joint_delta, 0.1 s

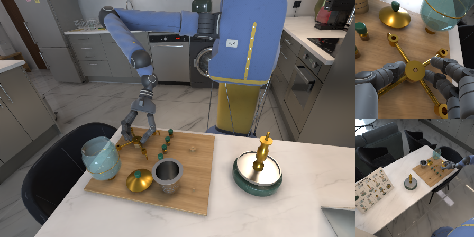R joints 111 59 -124 123 -40 -37 -151, 823 -318 838, 73 7 -69, 27 -94 19, 39, tips 0 -28 178, 15 38 178, -15 27 180. Torso joints 546. Base. Camera 1258 102 1343, -72 -36 -59, -40 92 -7

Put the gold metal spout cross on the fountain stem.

R501500501500499501501485t500506499i500500500m500490497 B500500500
